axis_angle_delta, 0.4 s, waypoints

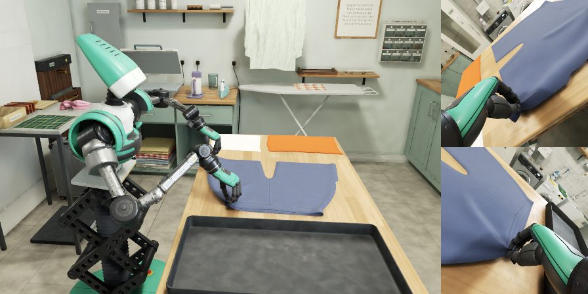R 529 -186 186, -1 0 -100, 100 1 -1, 2, tips 16 41 125, 22 58 126, 5 57 125, -13 51 121, -28 53 109. L 422 225 197, 0 0 -100, -100 9 0, 0, tips 14 -41 125, 20 -56 127, 5 -54 126, -13 -47 121, -28 -48 109. Base. Camera 595 -1417 879, -8 93 -37, 100 8 0

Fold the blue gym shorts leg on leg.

right position: -0.1 0.1 2.5; rotation: -0.62 0.75 0.24 0.1; gripper: 0.0; thumb: 0.3 3.4 -1.7; index: -0.2 -1.8 -0.8; middle: 0.0 -1.0 -0.5; little: 0.0 0.0 0.0
left position: 0.6 -0.2 3.8; rotation: 0.31 0.95 0.00 0.1; thumb: 0.5 -3.5 -1.8; index: -0.1 2.3 -1.0; middle: 0.0 1.1 -0.5; ring: 0.0 0.0 0.0; little: -0.1 0.0 0.0
base: 0.0 0.0 0.0
